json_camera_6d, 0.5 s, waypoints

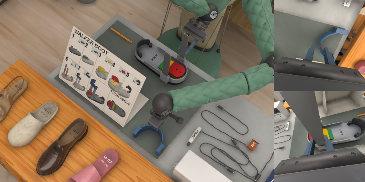R 225 -200 1849, -54 82 21, -76 -58 29, 31. L 97 150 1710, -3 48 88, -64 67 -38, 30. Camera 1673, 2 -48 -88
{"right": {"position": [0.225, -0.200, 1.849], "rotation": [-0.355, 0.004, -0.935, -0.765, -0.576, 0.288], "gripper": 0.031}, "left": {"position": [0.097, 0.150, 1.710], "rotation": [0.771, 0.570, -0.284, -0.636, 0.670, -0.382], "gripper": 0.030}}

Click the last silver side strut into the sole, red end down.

{"right": {"position": [0.225, -0.199, 1.850], "rotation": [-0.357, -0.003, -0.934, -0.764, -0.574, 0.294], "gripper": 0.048}, "left": {"position": [0.097, 0.150, 1.710], "rotation": [0.772, 0.574, -0.273, -0.635, 0.674, -0.378], "gripper": 0.030}}
